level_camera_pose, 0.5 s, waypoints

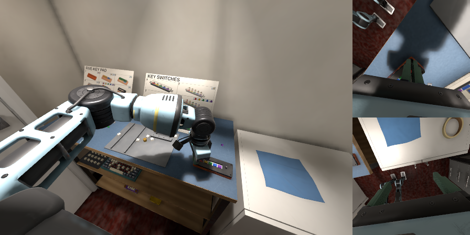R 454 272 81, 0 100 0, 95 0 -32, 110. L 81 435 287, 0 100 0, -17 0 98, 5. Base. Camera 472, 0 60 80, 100 0 0
R614568270500600500595500468110 L520609322500600500483500598005 B500500500

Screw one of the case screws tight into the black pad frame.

L520609321501600500483500598020
